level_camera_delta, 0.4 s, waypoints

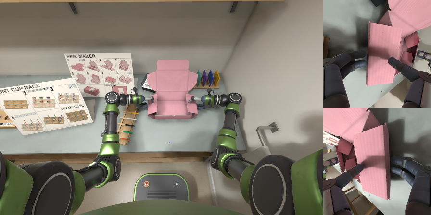R 203 731 481, -65 72 24, 74 67 0, 59, tips 0 -39 136, 12 37 137, -12 37 137. L -76 723 480, 59 76 27, 79 -62 0, 45, tips 0 32 132, 12 -30 133, -12 -30 132. Base. Head 0 58. Camera 800, 0 85 53, 100 0 0

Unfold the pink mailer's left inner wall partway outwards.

R509509503500500499488t500500499i500500500m500500500 L530462504514493545483t500492498i500508498m500508498 B500500501
